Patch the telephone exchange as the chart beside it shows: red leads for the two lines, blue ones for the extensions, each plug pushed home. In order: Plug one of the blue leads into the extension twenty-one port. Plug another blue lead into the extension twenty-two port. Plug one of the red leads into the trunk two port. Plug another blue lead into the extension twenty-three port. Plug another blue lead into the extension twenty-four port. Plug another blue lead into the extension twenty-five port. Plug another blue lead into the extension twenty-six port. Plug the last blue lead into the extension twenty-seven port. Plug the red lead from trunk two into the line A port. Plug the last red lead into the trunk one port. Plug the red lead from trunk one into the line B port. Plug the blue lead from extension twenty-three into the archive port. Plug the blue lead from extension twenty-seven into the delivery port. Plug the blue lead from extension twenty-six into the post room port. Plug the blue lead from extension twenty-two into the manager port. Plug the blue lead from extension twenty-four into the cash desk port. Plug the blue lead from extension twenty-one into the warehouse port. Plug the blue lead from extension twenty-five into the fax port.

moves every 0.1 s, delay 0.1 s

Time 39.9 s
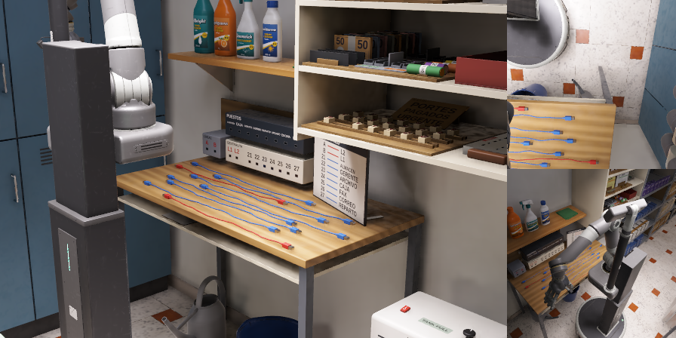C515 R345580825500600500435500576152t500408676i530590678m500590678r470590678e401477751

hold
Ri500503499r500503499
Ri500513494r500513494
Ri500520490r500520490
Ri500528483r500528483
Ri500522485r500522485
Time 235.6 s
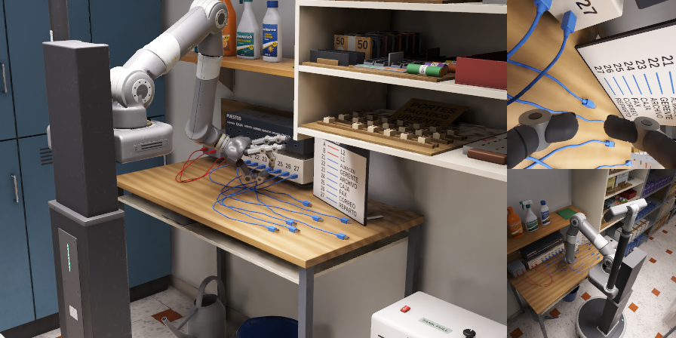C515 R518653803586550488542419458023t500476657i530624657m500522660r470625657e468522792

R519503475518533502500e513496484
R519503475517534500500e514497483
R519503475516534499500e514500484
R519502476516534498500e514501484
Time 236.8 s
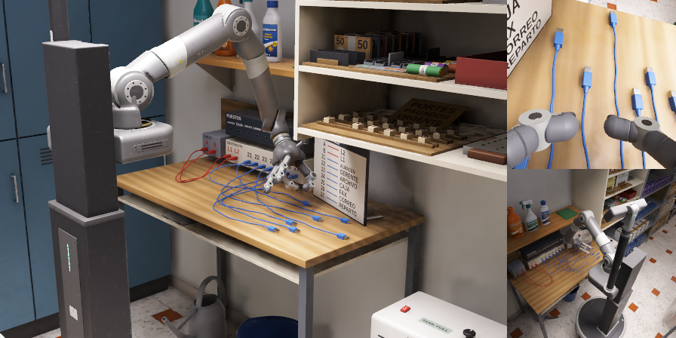C515 R543660768529570434420479443023t500476657i530624657m500522660r470625657e487528775

R514517475501508496500
R509512484
R504507493
hold
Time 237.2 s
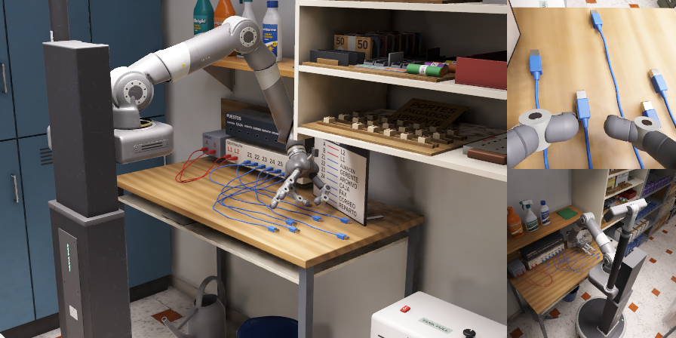C515 R549668757522570432411486457023t500476657i530624657m500522660r470625657e493536772

hold
hold
hold
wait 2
R500500501
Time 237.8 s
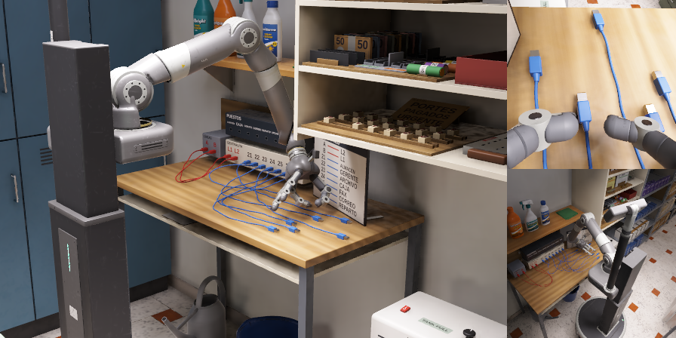C515 R550668757523570432411486456023t500476657i530624657m500522660r470625657e493536772

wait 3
R501506497501498500500
R501513494501496500500
R501516494500496500500
R500515497
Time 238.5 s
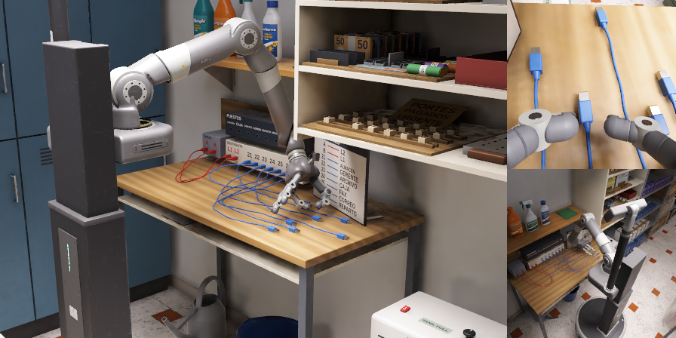C515 R550672755525570433413486453023t500476657i530624657m500522660r470625657e494538772

R500512500
R500509500
R500505500
R500501500500499500500
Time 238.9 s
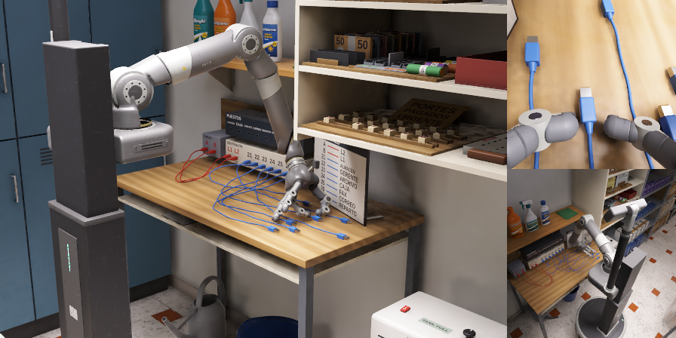C515 R550677755526570433414486452023t500476657i530624657m500522660r470625657e494541773

Rt500500501
Rt500504501m500496500
Rt500505501m500495500
Rt500505500m500495500
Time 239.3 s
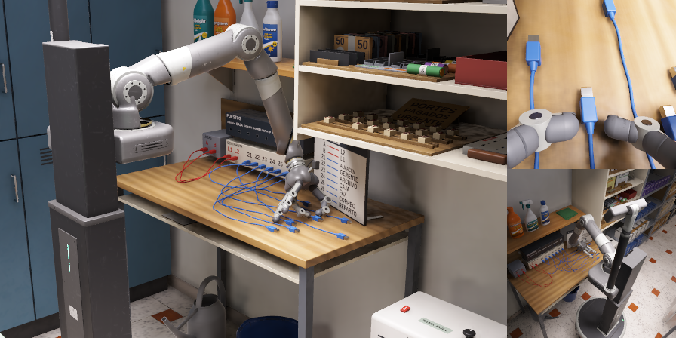C515 R551677755527570434414487451021t500476658i530624657m500521660r470625657e494541773

Rt500504500m500495500
R499501499t500504500m500495500
Rm500495500
Rt500504499m500495500
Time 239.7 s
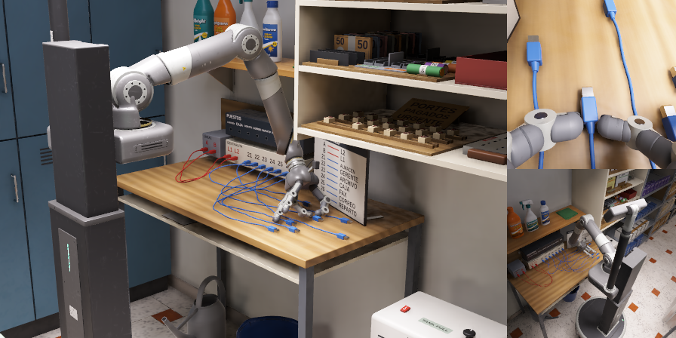C515 R551677755527570434414487451010t500481659i530624657m500514660r470625657e494541773

Rt500502498m500497498
Rt500504497i500497503m500494497r500496503
Ri500496504r500494505
Rt500504498i500495505m500494497
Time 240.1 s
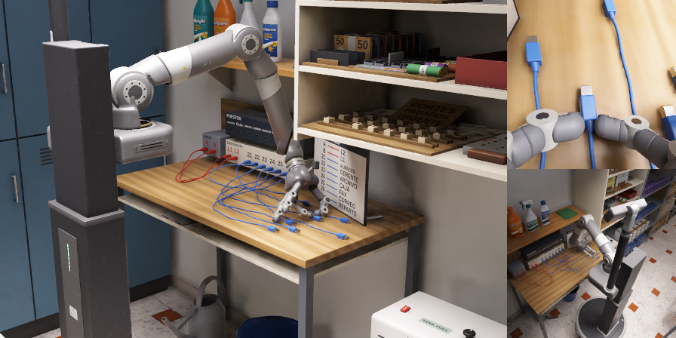C515 R551677755527570434414486451008t500481658i530624657m500513660r470624658e494541773

Rt500505498i500493506m500493497r500495504
Ri500495504r500495504
R499499500t500506497i500498502m500492496r500494505
R498489501500499500500i500498501m500491495r500494505
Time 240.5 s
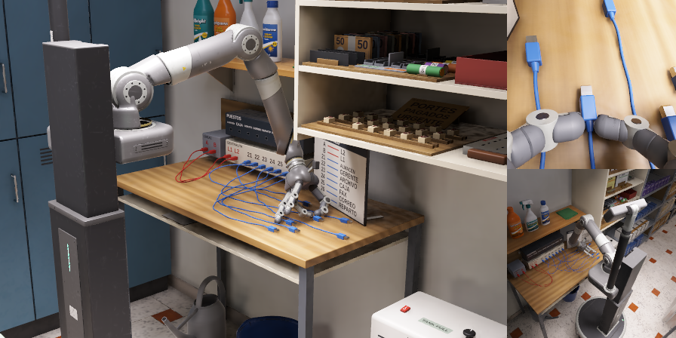C515 R551677755527570434414486451008t500481658i530617664m500513660r470618662e494541773

R497477503500498500500t500507497i500497502m500490495r500493505
R492465510500494500500t500507496i500496503m500489494
R487458517500490500500t500508496i500494504m500488494r500495503e480458499
R482457522500486500500i500494504m500488493r500495503e476457499
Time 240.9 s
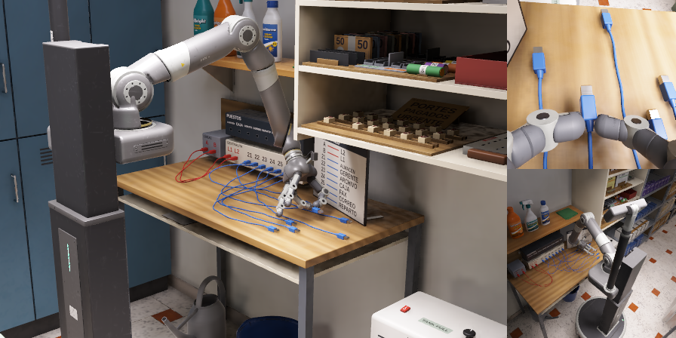C515 R549667757530570435416486447008t500482658i530614666m500513660r470611668e491532773

R479461525500484500500t500509495m500487493r500494503e472459501
R478467527500482500500i500495503m500486492e472465502
R477472528499482499500r500497502e473470502
R477476527499482499500t500510494i500496502m500485491r500498501
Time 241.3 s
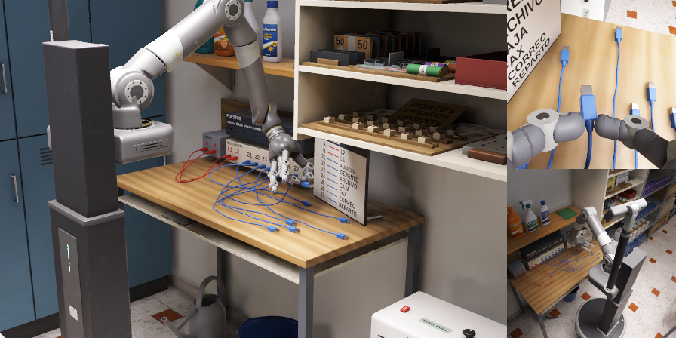C515 R540650768545570445432487428008t500482658i530608670m500513660r470604671e479514772

R477477528500482500500i500496502m500484491r500497502
R478478527500482500500t500511494i500495502m500483490r500497502
R478479527500481500500t500511493i500495502r500497502
R477481528500481500500t500512493i500496502m500482489r500497502
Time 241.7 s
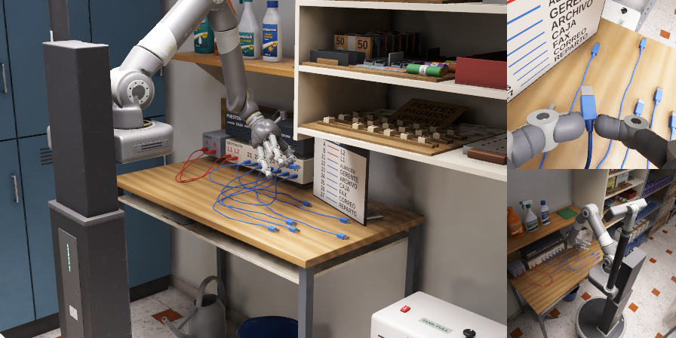C515 R530640780559570460455487412008t500482659i530603672m500513660r470602673e467502772

R478483527500482500500i500497502r500496502
R478486528501482500500t500513492i500497502m500481488e483485492
R478488527501482500500e486487491
R478490527500482500500i500497501r500497501
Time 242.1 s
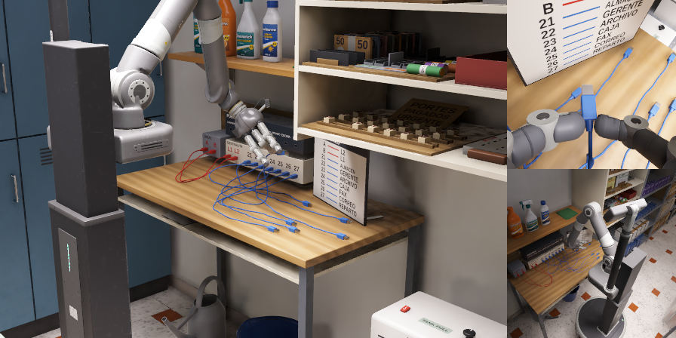C515 R520632793569570479482488402007t500482659i530598675m500513660r470598675e458494769

R478492528500481500500
R479494528501481500500
R479497527501481501500
R479498526500481501500
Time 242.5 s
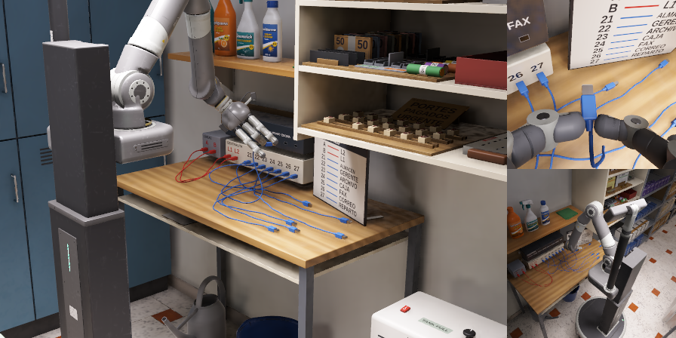C515 R511628806572570499511488401007t500482659i530595676m500513660r470595676e452490767

R479499528501481500500
R481501529501481500500
R486503532501482500500
R501508537501485501500e516510505
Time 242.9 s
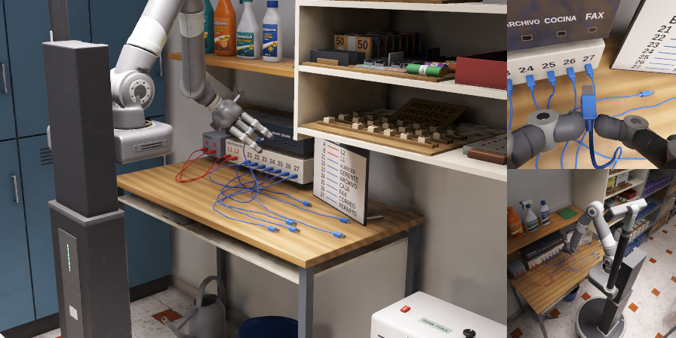C515 R501628819569570520538488408007t500482659i530595676m500513660r470595676e450489767

R516513540500489501500e524517510
R528515537500494500500
R530514530
R525510521501499500500
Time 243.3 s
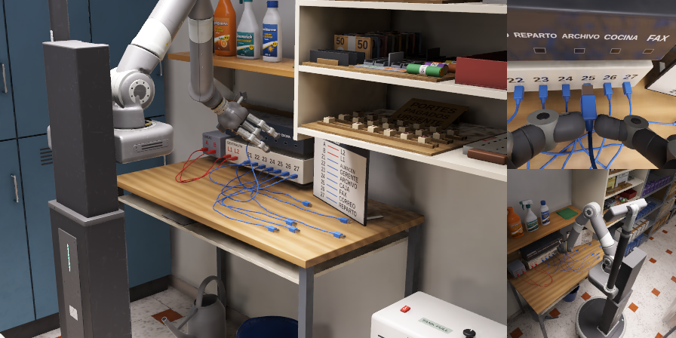C515 R508634837564570531554488416007t500482659i530595676m500513660r470595676e460498773

R518507513
R510504506
hold
hold
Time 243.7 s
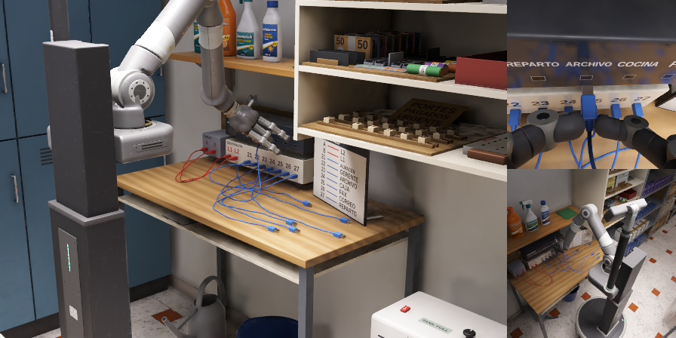C515 R514636842564570532554489417007t500482659i530595676m500513660r470595676e462501775

hold
hold
R502500501500499501500
R504500502501499502500
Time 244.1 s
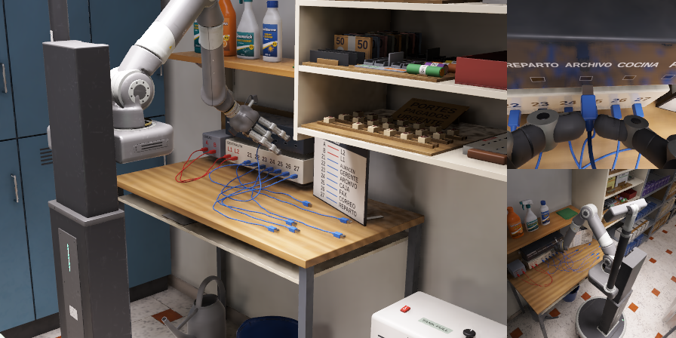C515 R514637842563570533555489417007t500482659i530595676m500513660r470595676e463501774

R505500502
R504500502500499501500
R503500503
R503499503
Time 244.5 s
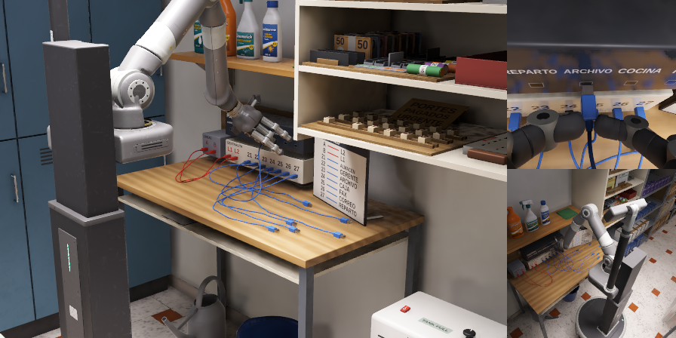C515 R516637844562571534556491417007t500482659i530595676m500513660r470595676e464501774

R503500503
R504500503
hold
R503499502
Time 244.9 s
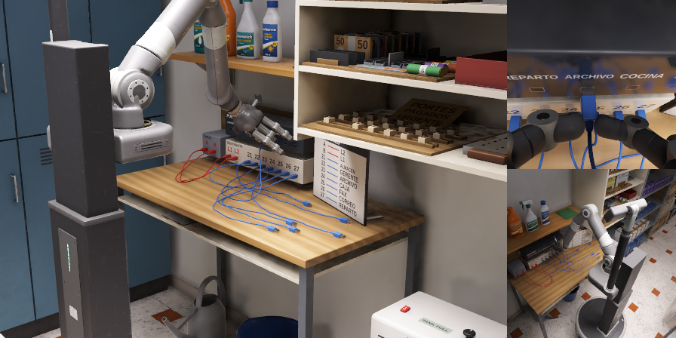C515 R517637844562571534556491417007t500482659i530595676m500513660r470595676e464501774

hold
hold
R505500503
R507500505
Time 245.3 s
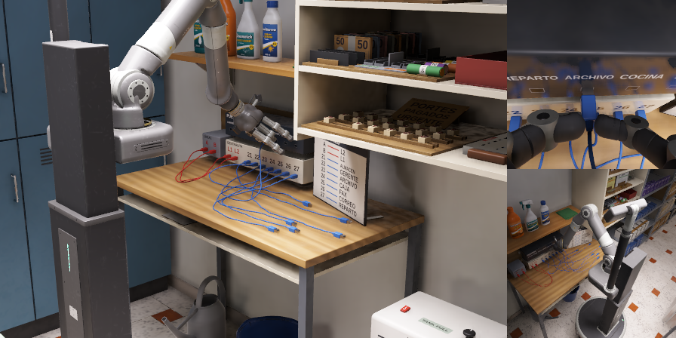C515 R517636844562571534556491417007t500482659i530595676m500513660r470595676e464501774

R508500506
R509499507
R511500508
R510500507
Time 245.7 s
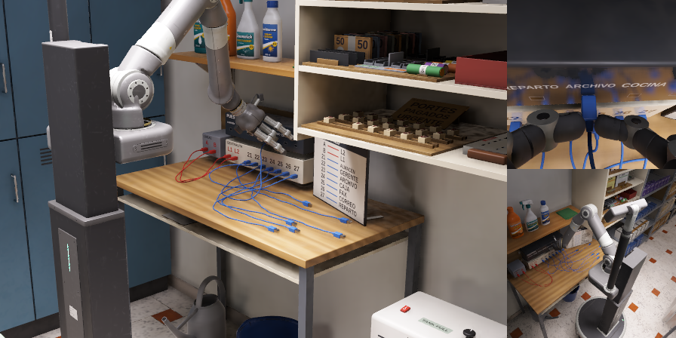C515 R518637846562571534556491418008t500482658i530595676m500513660r470595676e464502775

hold
hold
R507500504t500509495m500484492
R504500502t500503499m500494498
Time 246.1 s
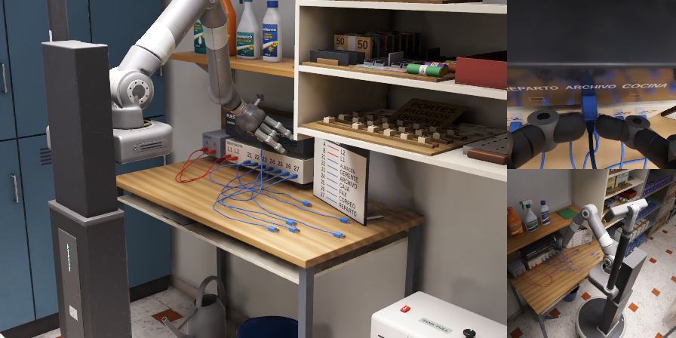C515 R519637846562571534556491418008t500482658i530595676m500514660r470595676e464502775

R503500501t500499500m500501500
R502500501t500498500m500502500
R501500500t500496500m500504500
R499499498t500495500m500505500
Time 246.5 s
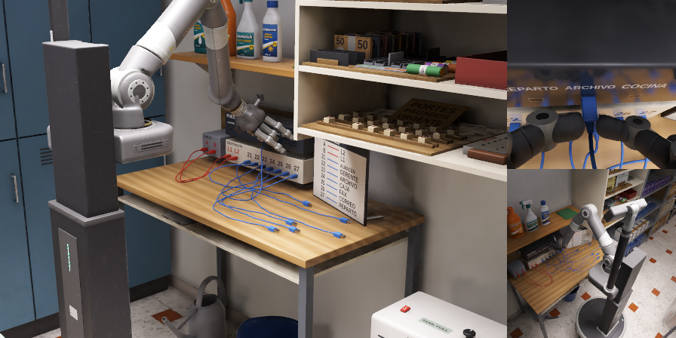C515 R519637846562571534556491417010t500481658i530595676m500514660r470595676e464502775

R493493493t500494500i500511494m500506500r500514492
R486486486t500497500i500521488r500517491
R480482476500503500500i500518489r500517490
R478483468500508499500i500514491r500515490e480480486
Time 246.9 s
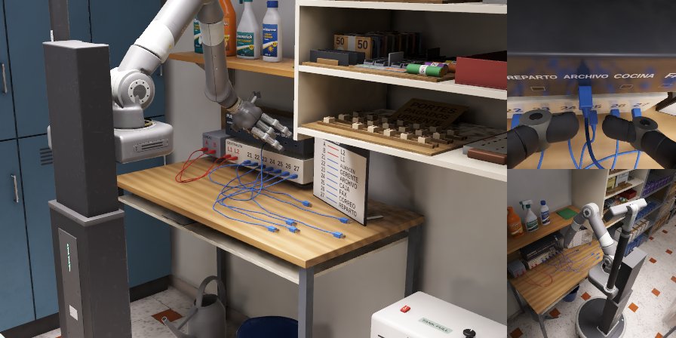C515 R515632841562571533555491417021t500476658i530609668m500520660r470608669e462498772

R484493464499513500500i500510492r500513490
R493504462499516500500i500508494r500510492
R499511463499518500500i500506495r500506495
R501513464499519500500i500504497
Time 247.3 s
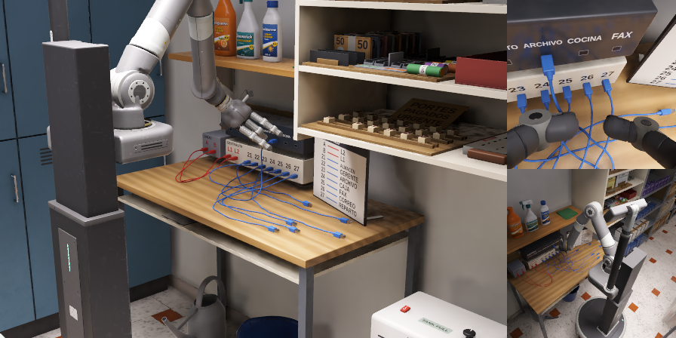C515 R509630825568571520538490408022t500476658i530622659m500521660r470622659e455492769

R501513465499519500500
R501513465499519500500
R502513465499519500500
R502514465498519500500
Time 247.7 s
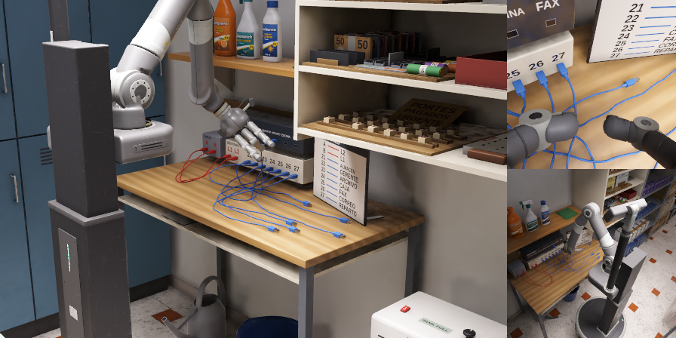C515 R510637807571571498507490401022t500476658i530625657m500521660r470624657e456495773

R502513465498519500500
R502513465499519500500
R502513466499519500500e511511507
R502513466499519500500e513511505
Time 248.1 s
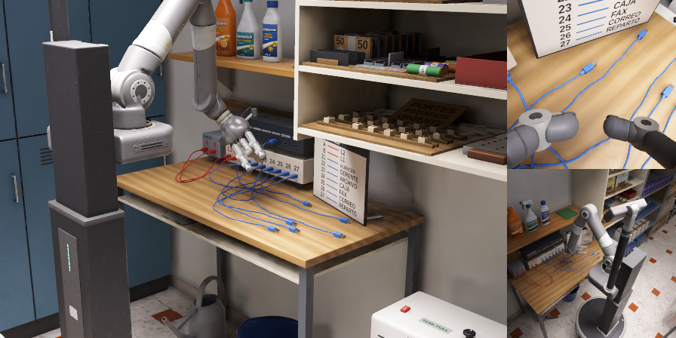C515 R511642791567571477479489403022t500476658i530625657m500521660r470624657e459500777

R503513465499519500500e512511504
R503512465499518500500e512511503
R503512465499518500500e513511501
R502512465499519500500
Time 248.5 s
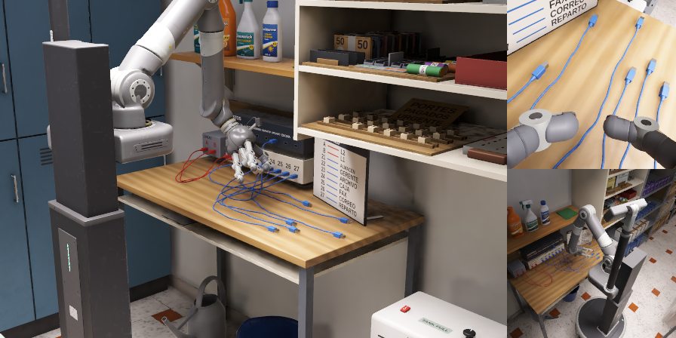C515 R512648776558570459453488413022t500476658i530625657m500521660r470624657e465504778

R503512465499519500500
R503512465499518501500
R503512465499518501500
R502514464500518500500
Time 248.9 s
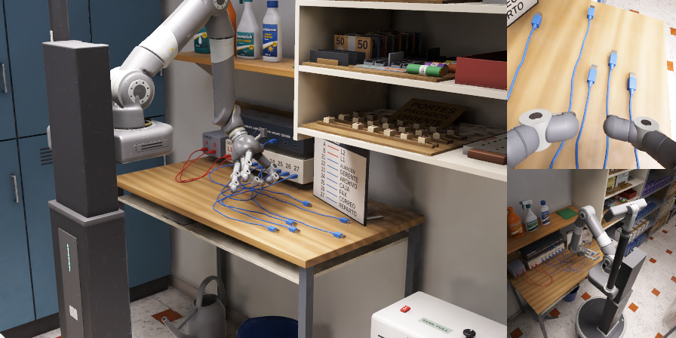C515 R513653762546570445433487427022t500476658i530625657m500521660r470624657e469508777

R503517461500517500500e522515491
R501520458499515501500e524517489
R501522460500511501500e521518491
R499523465500506500500e517518495
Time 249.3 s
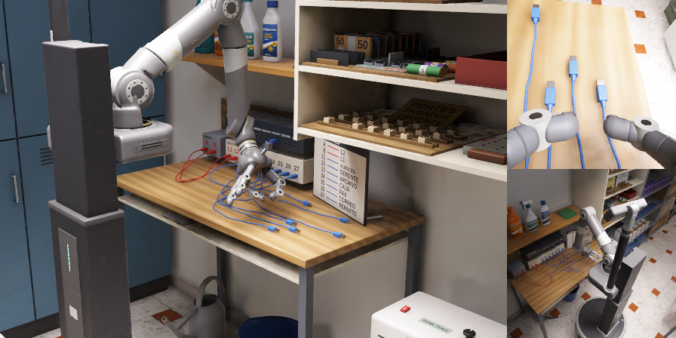C515 R514662742529570435416486447022t500476658i530625657m500521660r470624657e481517773

R498518474500502500500e513515497
R498513482e509510497
R499506491
hold
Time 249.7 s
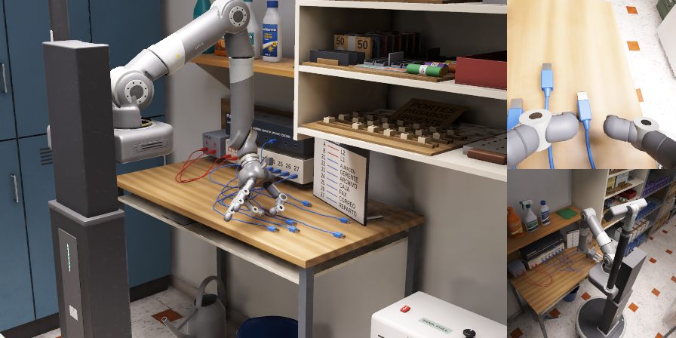C515 R513668733528570434415486449022t500476658i530625657m500521660r470624657e485522772

R500500501
hold
hold
hold
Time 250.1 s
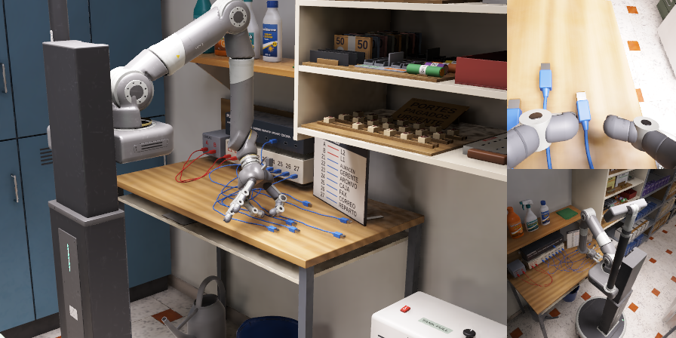C515 R513668733528570434415486449022t500476658i530625657m500521660r470624657e485522772

R501505498500498500500
R502511495500495500500
R502515495500495500500
R502515497500496500500
R501513499
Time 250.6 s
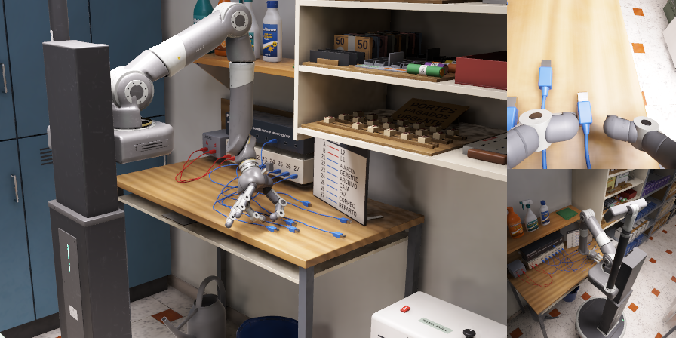C515 R514672732531570436418486445022t500476658i530625657m500521660r470624657e486525774

R500510500
R499506500
hold
hold
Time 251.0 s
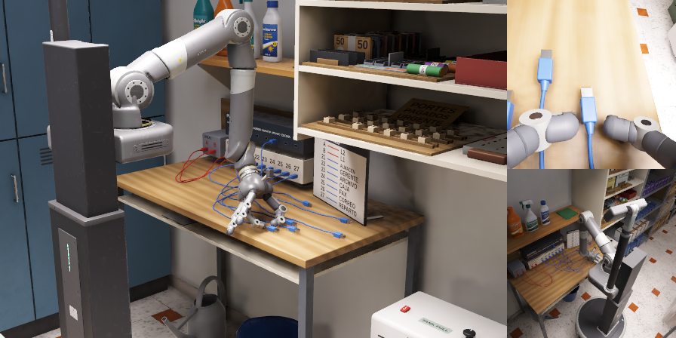C515 R514677732533570436419486443022t500476658i530625657m500521660r470624657e488530776

Rt500504500m500496500
Rt500505500
Rm500495500
Rt500504500m500495500
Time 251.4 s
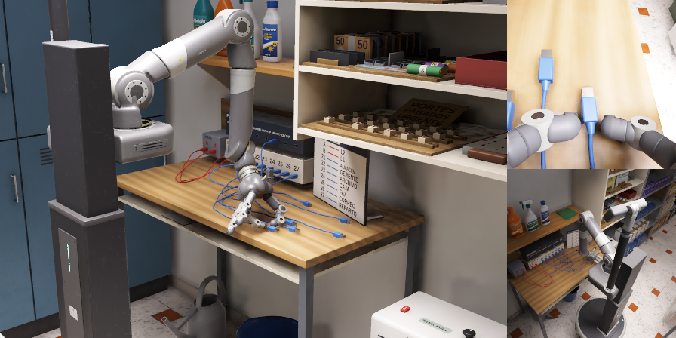C515 R514677732533570437419487443016t500478658i530625657m500518660r470624657e488529776

Rt500504500m500495500
Rt500504500m500495500
Rt500504500m500495500
Rt500500499m500500501
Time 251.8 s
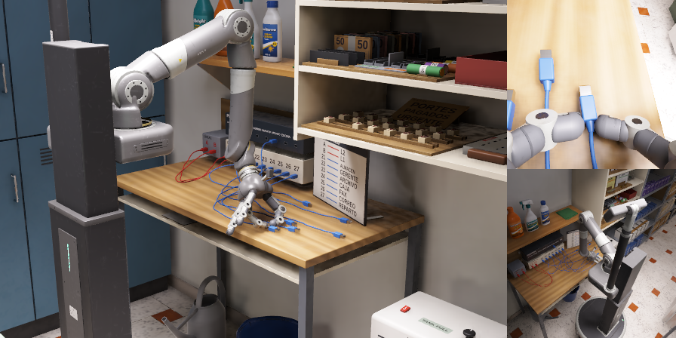C515 R514677732533570437419487443009t500481658i530625657m500513660r470624657e488530776

Rt500505497i500497502m500493496r500497502
Rt500509495i500493506m500486492r500493506
Ri500493506r500493506
Rt500510495i500492506m500485492r500492506
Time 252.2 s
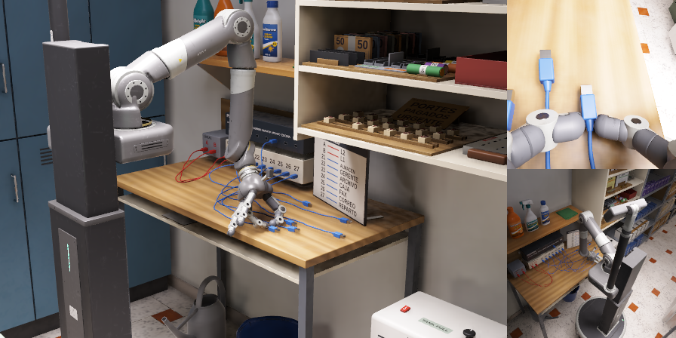C515 R514677732533570437419487443008t500481658i530620660m500513660r470620660e488530776

Ri500492506m500484491r500492506
Rt500511494i500492506r500492506
Ri500492505m500483490r500492505
Rt500512493i500492505m500482489r500492505
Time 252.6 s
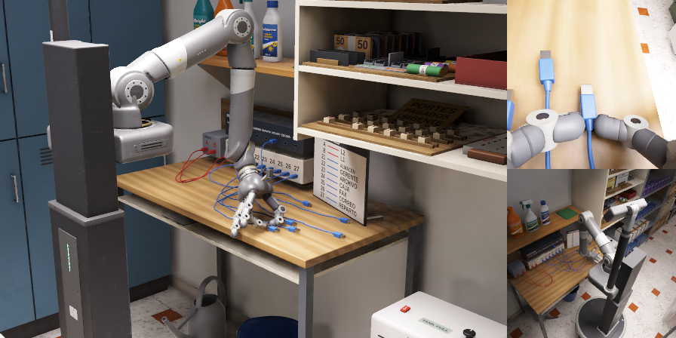C515 R514677732533570437419487443008t500482658i530610668m500512660r470610668e488530776

R500499500i500492505m500481489r500492505
R499490502500499500500t500513493i500492505m500481488r500492505
R497480508500497500500
R494476521500491500500e484477502
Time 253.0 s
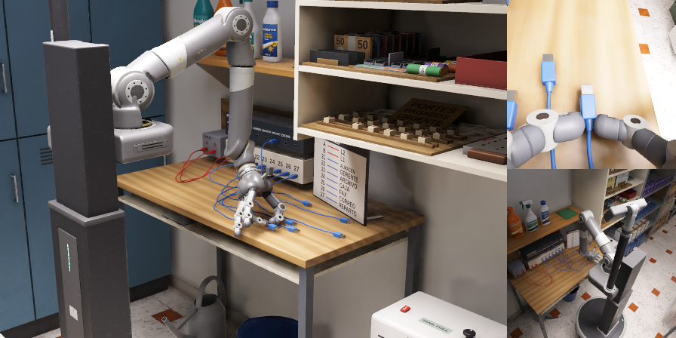C515 R514674733534570437420487442007t500482659i530602673m500512660r470601674e487528775

R490478533499486500500
R489481539499483500500
R488481542498482501500
R489477541497482502500
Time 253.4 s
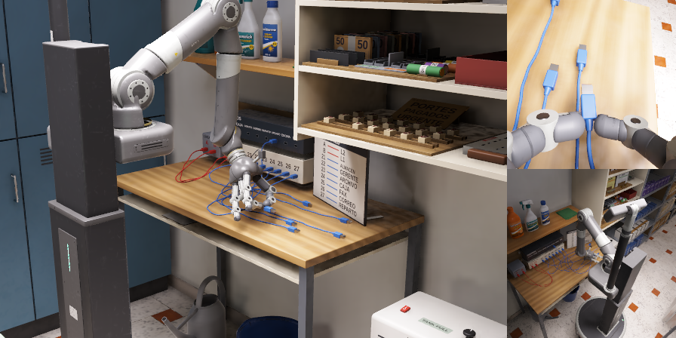C515 R509663750548570447437485424007t500482659i530599675m500512660r470599675e475516781

R489472540497483502500e474476502
R489469539497484502500
R490467538496484502500
R490465537495484502500
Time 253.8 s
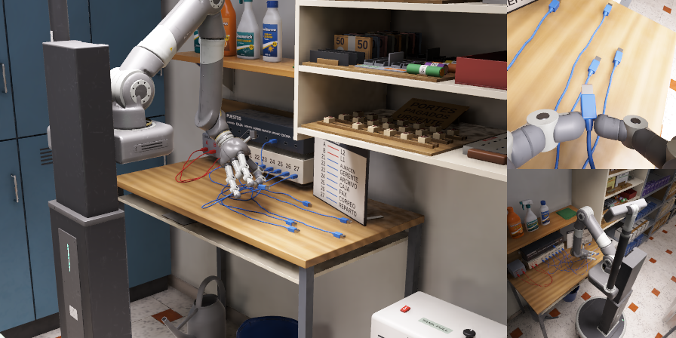C515 R505650768558569457459479411007t500482659i530599675m500512660r470599675e462504780

R490466537496485502500
R490469538497484501500
R490472540498483500500e479482491
R489477541499482500500e483486492
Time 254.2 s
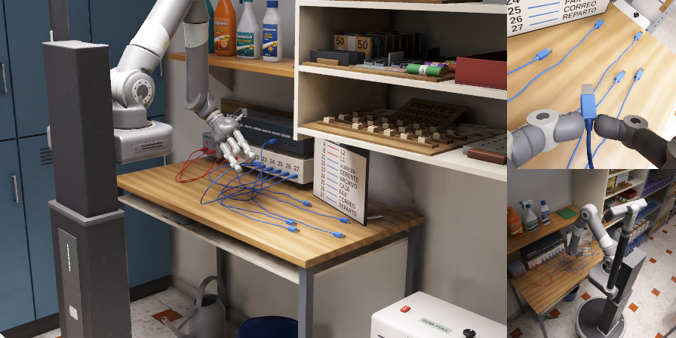C515 R500637783565568468480474405007t500482659i530599675m500512660r470599675e453496777

R489482542500482500500e484489493
R489486541502482500500e486492494
R490490541503482500500e490493495
R490494540504482500500e494496497
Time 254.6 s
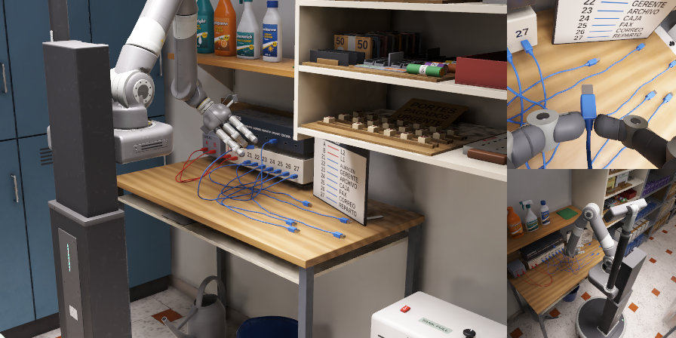C515 R495629804572569490510475404007t500482659i530599675m500512660r470599675e445490773

R490496540505482500500e497497497
R490498540506483501500
R491500540506483502500
R495502542506482503500
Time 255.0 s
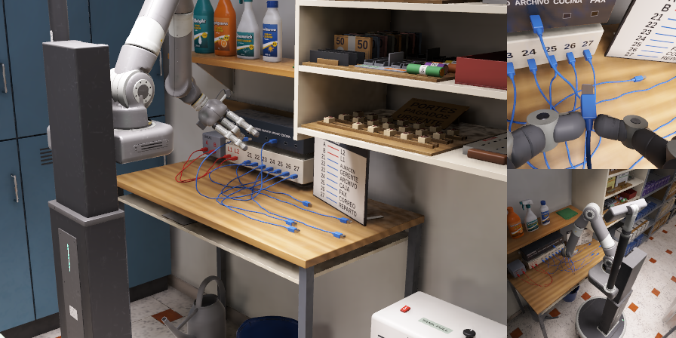C515 R490628822571569514535482408007t500482659i530599675m500512660r470599675e444490773

R501504544505483503500
R513508544504487502500
R524513542503492501500
R530515535502496501500
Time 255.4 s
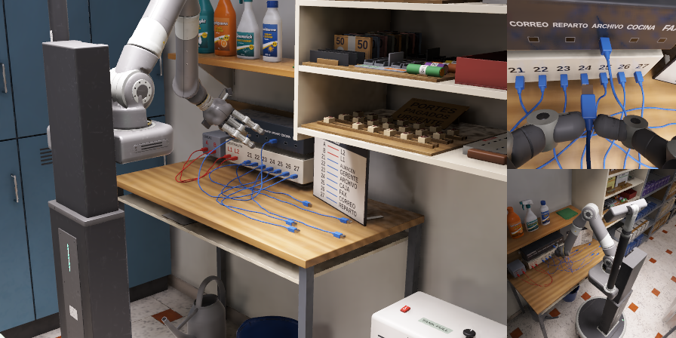C515 R493630840565570530552488415007t500482659i530599675m500512660r470599675e448492775

R530514527
R524510519e519516507
R517507513e514512504
R510504506
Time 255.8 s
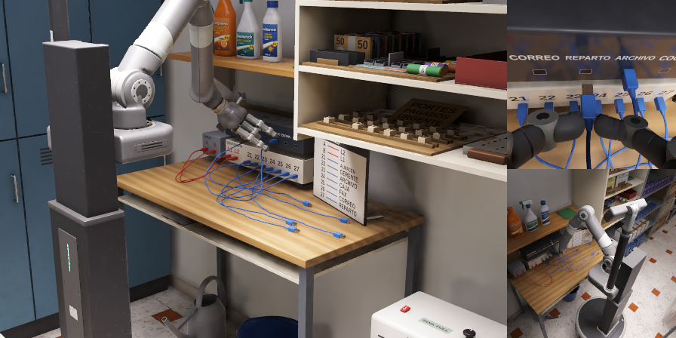C515 R505636852564570532554489416007t500482659i530599675m500512660r470599675e458502781

hold
hold
hold
hold
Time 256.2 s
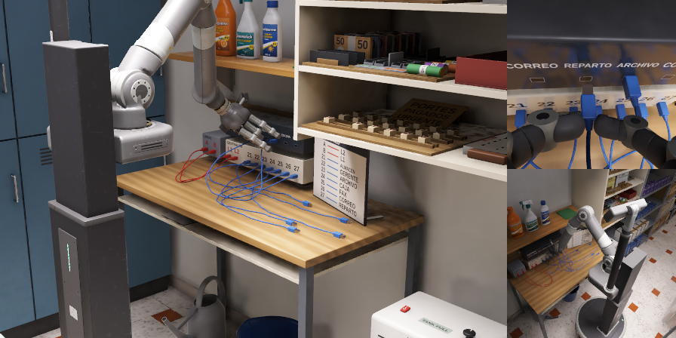C515 R506636852564570532554489416007t500482659i530599675m500512660r470599675e459502781

hold
R501500500501499501500
R503500501501498501500
R504500501501498501500
R503500502
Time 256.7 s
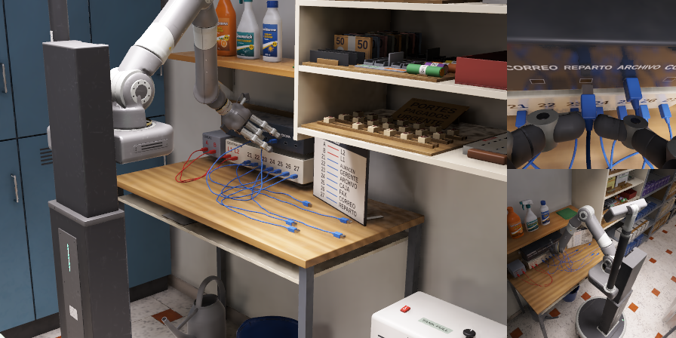C515 R506637852563570534556491417007t500482659i530599675m500512660r470599675e459502780

R503500503
R503500503
R504500503
R504500503
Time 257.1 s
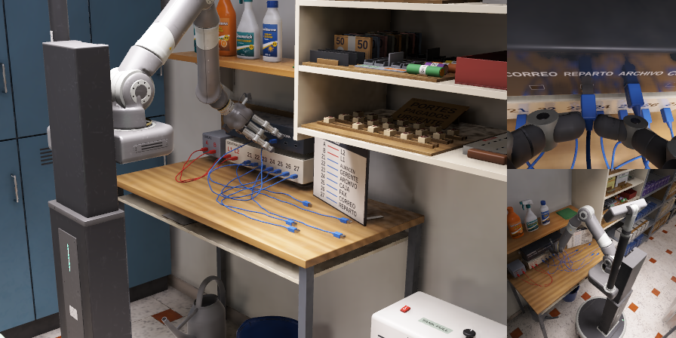C515 R508637854562571535556491418007t500482659i530599675m500512660r470599675e460503780

R504500502
R503500502
hold
hold
